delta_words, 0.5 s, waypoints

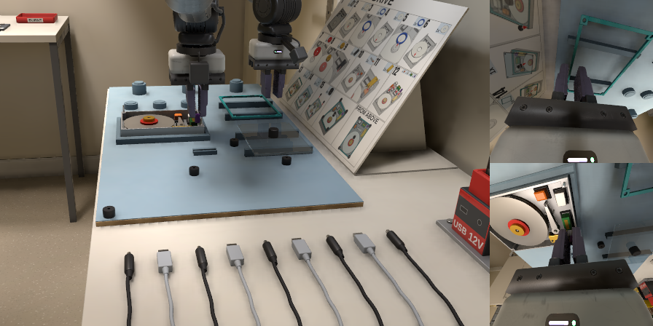R -79 287 905, 0 100 0, 98 0 20, 8. L 66 289 1051, 0 100 -1, -97 -1 -23, 14. Base. Camera 347, 1 40 92, 100 -3 0

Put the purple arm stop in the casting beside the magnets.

R down 5 near 1 tipaway 0 close 8 L down 10 tipaway 0 B500500500
